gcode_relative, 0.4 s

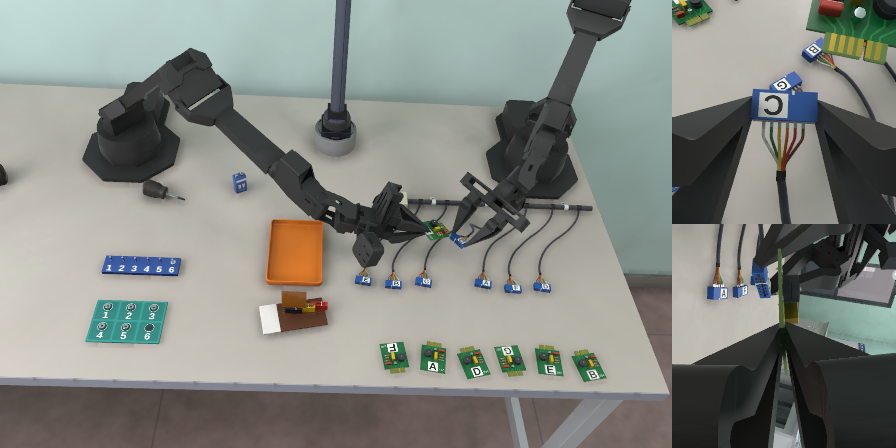R 382 157 134, 0 96 -29, -14 29 95, 0. L 361 242 95, 49 -61 -62, -76 -65 4, 31. Camera 1088 -57 967, -65 5 -76, 0 100 6

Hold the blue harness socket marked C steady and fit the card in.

T1 G91 G1 X-4.3 Y13.1 Z-2.6 A0.4 B0.2 C-0.6 S0.0
T2 G91 G1 X-23.3 Y4.6 Z9.4 A-2.2 B-3.1 C-10.2 S26.8
